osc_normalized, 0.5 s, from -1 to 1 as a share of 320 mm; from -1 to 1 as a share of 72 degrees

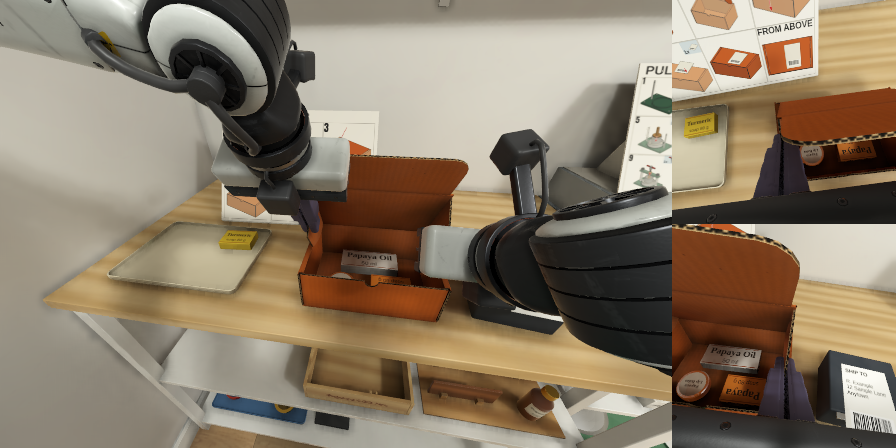R 461 -52 114, 77 12 -63, 14 -99 -1, 2. L 429 154 148, 53 8 -84, 17 -99 1, 2. Base. Head 17 34. Camera 155 26 351, 79 24 -57, 29 -96 0

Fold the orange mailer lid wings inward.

[0.000, 0.000, 0.000, 0.000, 0.000, 0.000, 1.00, 0.001, 0.001, -0.001, 0.000, 0.000, 0.000, 0.78, 0.000, 0.000, 0.000, 0.000, 0.000]
